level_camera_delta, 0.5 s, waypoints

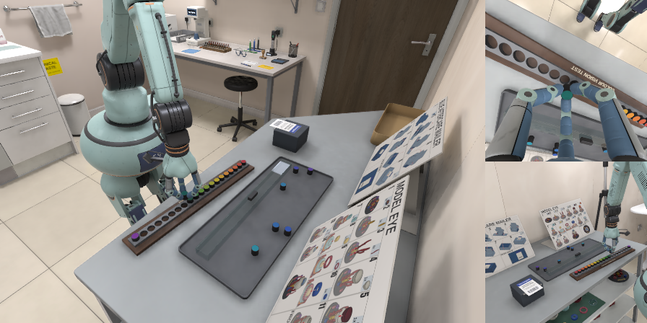R -159 537 584, 0 100 1, 64 -1 77, 14, tips 0 -13 146, 14 8 146, -14 8 146. Base. Camera 604, 1 58 81, 100 -2 0

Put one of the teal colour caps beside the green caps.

R497509498500500501486t500512494i486492491m514492492 B500500500
